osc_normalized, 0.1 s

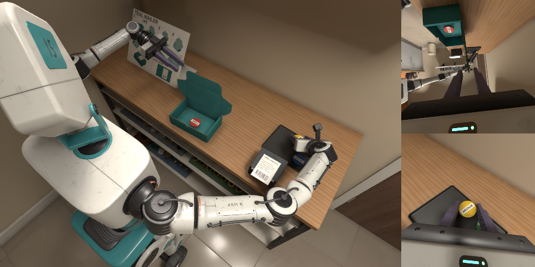R 695 -447 836, 61 35 -71, 50 -87 0, 52. L 581 144 1050, 3 -94 -35, 100 4 -4, 34. Base. Camera -5 -419 1701, 44 34 -83, 59 -81 -2

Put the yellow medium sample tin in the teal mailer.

[-0.036, 0.053, 0.088, 0.002, -0.001, -0.013, 0.38, 0.000, 0.000, 0.000, 0.000, 0.000, 0.000, 0.47, 0.000, 0.000, 0.000]
